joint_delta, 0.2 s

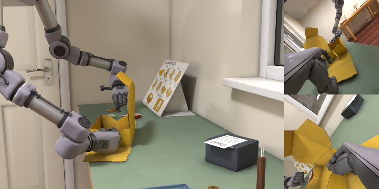R joints -8 6 63 114 -53 -27, 353 -73 861, 10 99 -1, 97 -10 -23, 0, tips 12 43 124, 20 46 124, 5 45 63, -12 43 56, -28 40 51. L joints 9 23 63 83 -86 -111, 386 282 852, 8 -37 -92, -3 93 -38, 25, tips 16 -19 108, 23 -74 109, 5 -44 74, -11 -40 66, -27 -38 59. Torso joints 724. Base. Camera 366 -1242 1180, 8 98 -16, 100 -9 -1

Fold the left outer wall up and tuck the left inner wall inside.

R504501476506494488500t505516494i499489494m500500500r500499500l500500500 L479467545384540534499t500499499i500500500m500500500r500501500l500500499 T499 B500500500
